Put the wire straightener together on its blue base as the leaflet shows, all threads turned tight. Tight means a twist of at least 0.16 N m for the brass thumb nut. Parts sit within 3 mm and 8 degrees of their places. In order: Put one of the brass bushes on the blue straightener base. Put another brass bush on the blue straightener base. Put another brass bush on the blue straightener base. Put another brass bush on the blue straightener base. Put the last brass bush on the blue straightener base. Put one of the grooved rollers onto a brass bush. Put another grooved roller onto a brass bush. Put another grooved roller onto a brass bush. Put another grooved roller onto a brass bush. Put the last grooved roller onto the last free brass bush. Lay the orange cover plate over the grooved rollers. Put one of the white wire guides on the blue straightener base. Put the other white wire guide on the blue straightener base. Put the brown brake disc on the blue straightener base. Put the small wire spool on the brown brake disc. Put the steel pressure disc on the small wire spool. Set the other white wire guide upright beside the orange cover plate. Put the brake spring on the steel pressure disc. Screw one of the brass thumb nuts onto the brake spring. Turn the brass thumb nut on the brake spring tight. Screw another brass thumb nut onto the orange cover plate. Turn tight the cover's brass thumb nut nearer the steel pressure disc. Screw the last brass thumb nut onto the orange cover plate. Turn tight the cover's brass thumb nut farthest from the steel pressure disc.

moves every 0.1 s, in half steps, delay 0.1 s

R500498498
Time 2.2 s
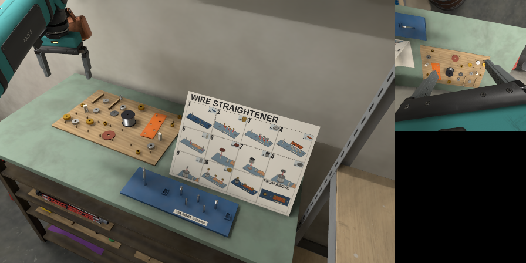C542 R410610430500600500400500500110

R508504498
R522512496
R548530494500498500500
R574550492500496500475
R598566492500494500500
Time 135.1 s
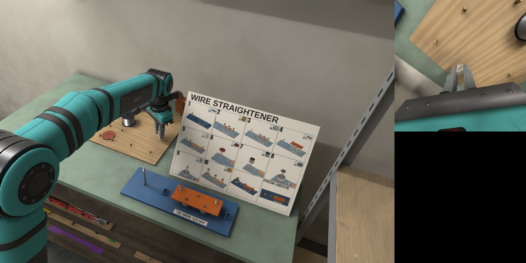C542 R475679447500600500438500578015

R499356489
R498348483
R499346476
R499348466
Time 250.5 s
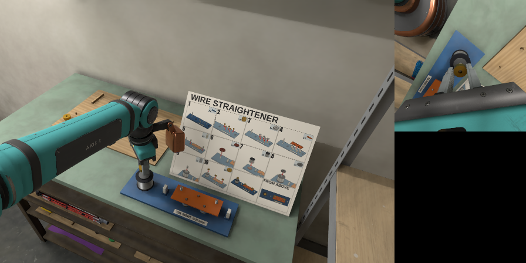C542 R468666390499600500462500593029

R500498500500652500500
R500498500500654500500
R500498500500654500500
R500498500500654500500
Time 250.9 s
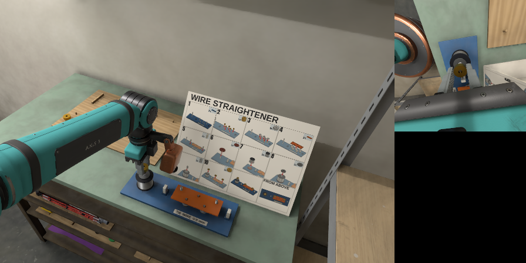C542 R468666390500600500540500592029

R500498500500652500500
R501498499500652500500
R501498498500652500500
R501498498500626500500
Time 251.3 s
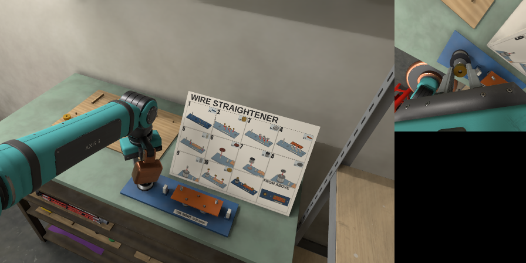C542 R469666390500600500594500534029

R500498498500582500510
R500498498500540500509
hold
hold
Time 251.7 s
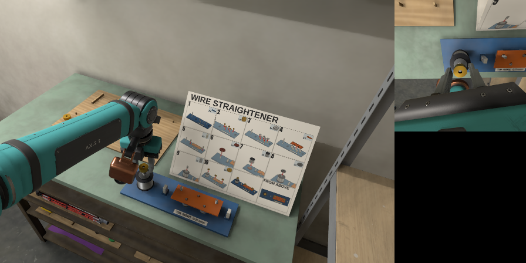C542 R469666390500600500598500481038

hold
hold
R498498498500454500500
R498498498500408500500
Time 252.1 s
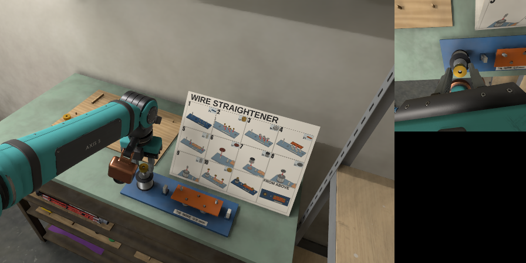C542 R469666390500600500598500480038

R498498498500370500500
R500498498500352500500
R500498498500346500500
R499498497500344500500
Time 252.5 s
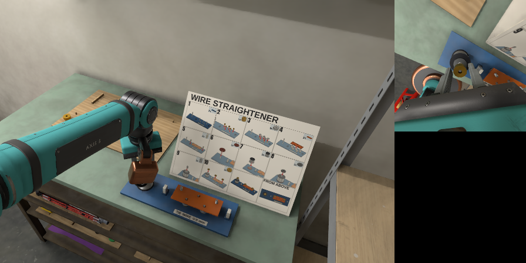C542 R469666390500600500590500543038

R498498499500344500500
R499498499500344500500
R499498498502344499500
R499498498502344499500
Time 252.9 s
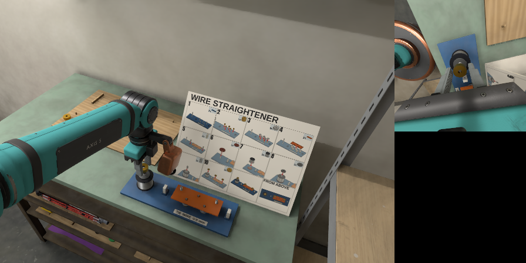C542 R469666390500600500530501595038

R500496498502344500500
R498496498500344500500
R498498498500344500500
R499498497500344500500
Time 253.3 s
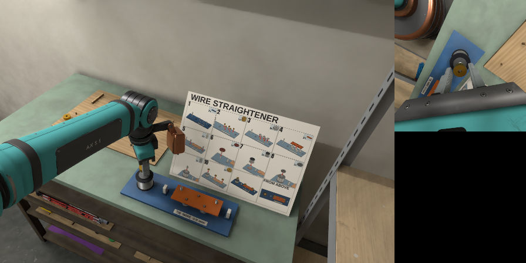C542 R469666390500600500450500587038

R500498497502344501500
R499498499501344501500
R499498498501344502500
R499498498500344500500
